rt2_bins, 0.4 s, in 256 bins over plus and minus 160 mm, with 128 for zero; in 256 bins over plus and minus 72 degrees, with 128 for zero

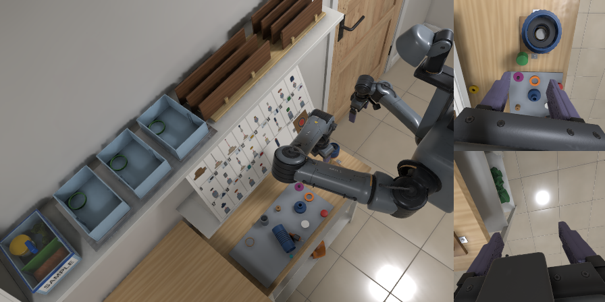R 451 -268 123, 0 0 -100, 0 -100 0, 94. L 415 97 246, 2 -7 -100, -99 16 -3, 60. Base. Camera -17 803 1694, 45 -28 -85, -72 -67 -16

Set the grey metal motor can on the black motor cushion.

0 128 128 128 128 128 128 0 134 192 103 111 125 150 92 128 128 128
